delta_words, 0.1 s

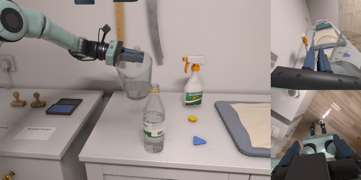R -42 -18 274, 0 100 0, 62 0 -79, 94. L 15 170 712, 98 16 -6, -12 40 -91, 13. Camera 411, -1 39 92, 100 2 0

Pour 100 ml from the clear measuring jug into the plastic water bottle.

R right 0 L left 38 down 39 away 13 tipnear 9 ccw 5 tipleft 1 close 13
